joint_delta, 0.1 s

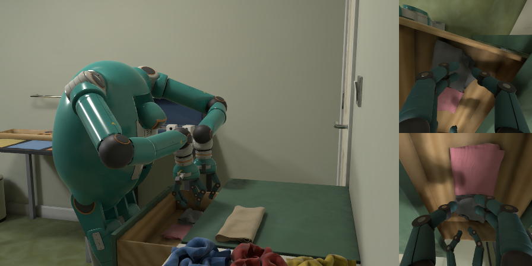R joints 49 52 -62 125 58 -78 -102, 330 -115 803, 8 20 -98, -100 1 -8, 30, tips 0 -24 145, 12 23 147, -12 23 146. L joints 71 33 -83 108 -117 80 106, 341 35 778, 4 1 -100, 97 24 4, 22, tips 0 20 145, 12 -19 147, -12 -19 147. Torso joints 487. Base. Camera 758 -1509 1299, -27 95 -17, 96 27 -1

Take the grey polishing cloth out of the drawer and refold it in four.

R500500500500500500500501t500500500i500500500m500500500 L488497506484503496522501t500500500i500500500m500499500 B500500500
